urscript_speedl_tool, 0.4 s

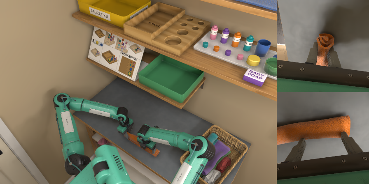R 13 1321 786, 7 99 9, 81 0 -58, 85. L -115 1339 902, 13 99 -10, 60 0 80, 22. Base. Camera 1362, -3 71 70, 100 4 0

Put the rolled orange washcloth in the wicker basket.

speedl(in_tool([0.001, 0.020, -0.018, 0.07, -0.02, 0.22]), a=5) # right
rq_move(59) # right
speedl(in_tool([0.000, 0.000, 0.000, 0.00, 0.00, 0.00]), a=5) # left
rq_move(209) # left
set_base([0.000, 0.000, 0.000])
